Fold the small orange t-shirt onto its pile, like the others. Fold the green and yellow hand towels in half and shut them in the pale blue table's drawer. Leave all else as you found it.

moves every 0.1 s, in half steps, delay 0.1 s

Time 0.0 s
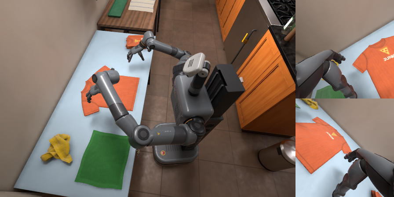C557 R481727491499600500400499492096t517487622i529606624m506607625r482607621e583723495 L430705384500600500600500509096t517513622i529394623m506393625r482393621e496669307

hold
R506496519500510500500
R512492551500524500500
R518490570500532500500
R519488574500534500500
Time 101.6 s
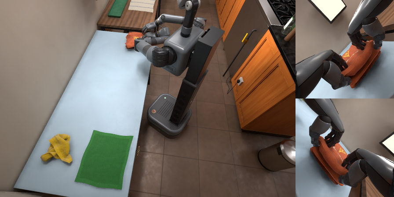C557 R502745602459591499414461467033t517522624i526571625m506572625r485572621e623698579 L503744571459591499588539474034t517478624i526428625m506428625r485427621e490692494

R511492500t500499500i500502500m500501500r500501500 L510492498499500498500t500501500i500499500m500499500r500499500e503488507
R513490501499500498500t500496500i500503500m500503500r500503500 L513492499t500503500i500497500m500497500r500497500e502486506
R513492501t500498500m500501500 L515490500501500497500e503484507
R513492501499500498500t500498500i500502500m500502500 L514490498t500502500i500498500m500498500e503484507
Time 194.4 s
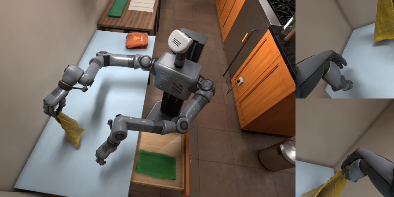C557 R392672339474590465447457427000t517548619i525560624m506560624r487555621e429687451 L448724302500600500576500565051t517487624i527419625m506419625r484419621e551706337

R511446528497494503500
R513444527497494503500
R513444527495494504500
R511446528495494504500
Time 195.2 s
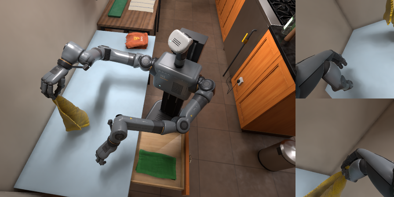C557 R397651350474587457454450427000t518548619i525560624m506560624r487555621e430682456 L448724302500600500576500565051t517487624i527419625m506419625r484419621e551706337

hold
hold
hold
hold
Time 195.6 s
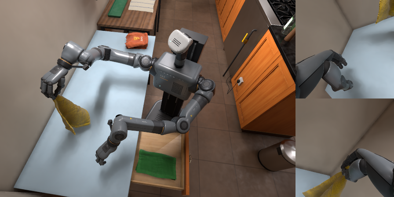C557 R397651350474587457454450427000t518548619i525560624m506560624r487555621e430682456 L448724302500600500576500565051t517487624i527419625m506419625r484419621e551706337

hold
hold
hold
hold
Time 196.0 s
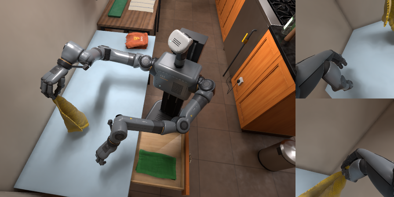C557 R397651349474587457454450427000t518548619i525560624m506560624r487555621e430682456 L448724302500600500576500565051t517487624i527419625m506419625r484419621e551706337

hold
hold
hold
hold
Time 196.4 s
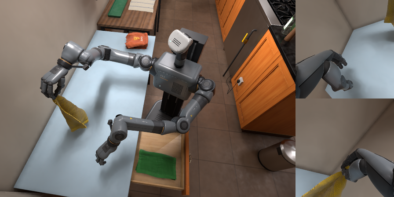C557 R397651349474587457454450427000t518548619i525560624m506560624r487555621e430682456 L448724302500600500576500565051t517487624i527419625m506419625r484419621e551706337

hold
hold
hold
hold
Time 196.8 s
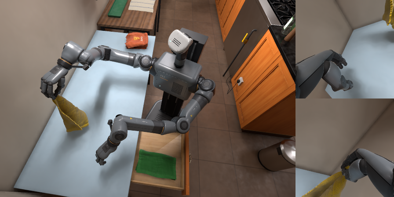C557 R397651349474587457454450427000t518548619i525560624m506560624r487555621e430682456 L448724302500600500576500565051t517487624i527419625m506419625r484419621e551706337

hold
hold
hold
hold
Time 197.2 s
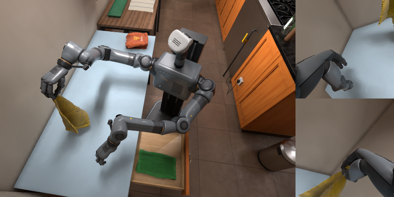C557 R397651349474587457454450427000t518548619i525560624m506560624r487555621e430682456 L448724302500600500576500565051t517487624i527419625m506419625r484419621e551706337

hold
hold
hold
hold
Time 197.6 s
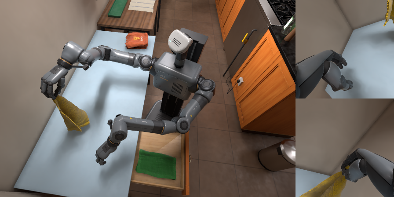C557 R397651349474587457454450427000t518548619i525560624m506560624r487555621e430682456 L448724302500600500576500565051t517487624i527419625m506419625r484419621e551706337

hold
hold
hold
hold
